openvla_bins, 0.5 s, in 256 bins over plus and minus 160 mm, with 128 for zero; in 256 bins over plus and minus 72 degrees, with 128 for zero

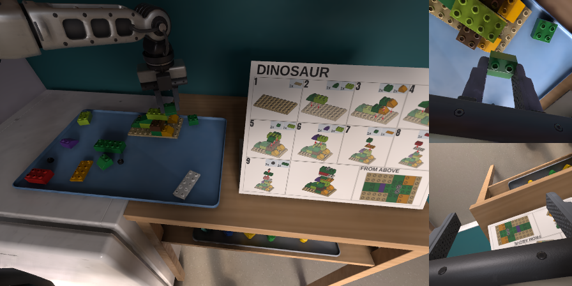R 351 95 187, 0 70 72, -97 -19 18, 110. L -126 -102 550, 1 69 72, 96 -20 18, 30. Base. Head 15 46. Camera 433, 0 -70 -72

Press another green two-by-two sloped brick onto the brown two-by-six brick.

128 128 128 128 128 128 255 92 137 135 127 150 151 0 128 128 128 128 128
